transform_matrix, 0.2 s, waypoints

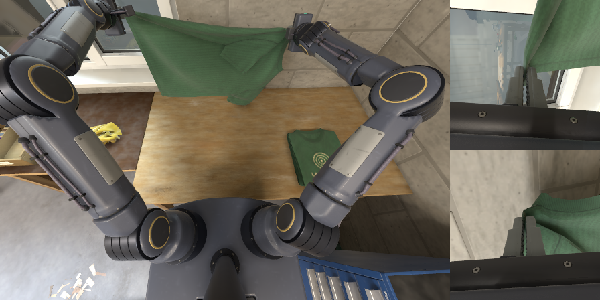R 782 -304 1234, 95 0 -33, -33 0 -95, 4. L 776 339 1307, 95 0 -32, -32 0 -95, 4. Base. Head -2 61. Camera 40 -3 1584, 48 -2 -88, -4 -100 0
right matrix: -0.005 -0.327 0.945 0.782 -1.000 0.002 -0.004 -0.304 -0.001 -0.945 -0.327 1.234; gripper: 0.004
left matrix: -0.004 -0.321 0.947 0.776 -1.000 -0.001 -0.004 0.339 0.002 -0.947 -0.321 1.307; gripper: 0.004
base: 0.000 0.000 0.000
head: -0.042 1.064

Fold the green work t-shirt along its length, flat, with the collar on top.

right matrix: -0.005 -0.369 0.930 0.763 -1.000 0.004 -0.004 -0.303 -0.003 -0.930 -0.369 1.216; gripper: 0.005
left matrix: -0.004 -0.363 0.932 0.757 -1.000 0.001 -0.004 0.339 0.000 -0.932 -0.363 1.288; gripper: 0.000
head: -0.044 1.063
